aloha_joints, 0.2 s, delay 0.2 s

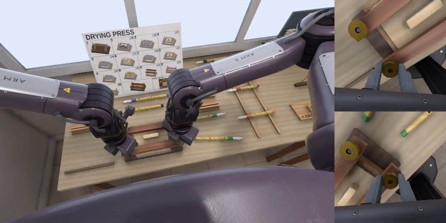R joints 90 32 -112 123 -71 -12 45, 330 -98 879, 0 0 -100, -73 -69 0, 28. L joints 105 24 -128 124 -56 -5 -37, 331 98 880, 0 0 -100, -66 -75 0, 29. Torso joints 760. Base. Head -12 59. Camera 121 -13 1455, 50 -10 -86, -20 -98 0
[1.841, 0.426, -2.227, 2.172, -0.986, -0.085, -0.653, 0.27, 1.576, 0.564, -1.947, 2.151, -1.248, -0.203, 0.794, 0.26, 0.760, 0.000, 0.000, 0.000, -0.202, 1.030]

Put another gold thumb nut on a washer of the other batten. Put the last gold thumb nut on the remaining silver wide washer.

[1.834, 0.425, -2.230, 2.162, -0.983, -0.086, -1.579, 0.00, 1.583, 0.555, -1.958, 2.142, -1.240, -0.199, 1.703, 0.00, 0.761, 0.000, 0.000, 0.000, -0.199, 1.027]
